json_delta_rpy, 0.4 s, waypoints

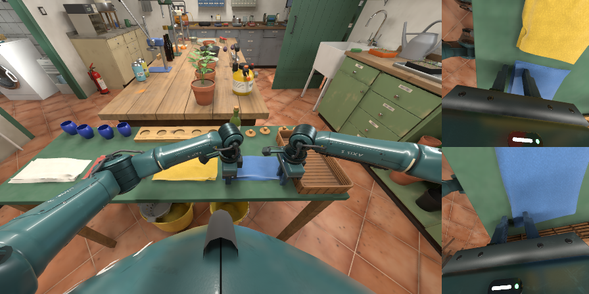R 426 -233 813, 1 0 -100, 100 2 1, 31. L 430 -28 813, 1 0 -100, 100 1 1, 31. Base. Head 0 45. Camera 109 0 1297, 71 0 -71, 0 -100 0

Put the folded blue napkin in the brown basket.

{"right": {"position": {"x": 2.9, "y": -0.1, "z": -2.5}, "rotation": {"roll": 0.5, "pitch": 0.5, "yaw": 0.0}, "grip": 0.21}, "left": {"position": {"x": 2.9, "y": -0.1, "z": -2.9}, "rotation": {"roll": 0.0, "pitch": 0.5, "yaw": 0.3}, "grip": 0.22}, "base": {"forward": 0.0, "left": -0.1, "turn_left": 0.0}, "head": {"pan": 0.1, "tilt": -0.1}}
